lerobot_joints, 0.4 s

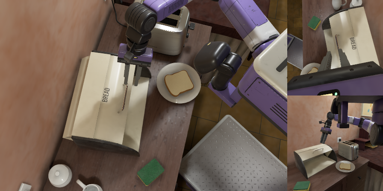R joints 19 96 -78 107 110 -80 139, 672 333 264, -19 33 -92, 77 63 7, 26. Torso joints 416. Camera 328 633 1266, 25 -27 -93, -69 -73 3
{"j1.pos": 18.9, "j2.pos": 96.1, "j3.pos": -78.1, "j4.pos": 107.2, "j5.pos": 110.4, "j6.pos": -79.9, "j7.pos": 139.5, "grip.pos": 23, "t1.pos": 416.4}

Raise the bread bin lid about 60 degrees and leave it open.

{"done": true}
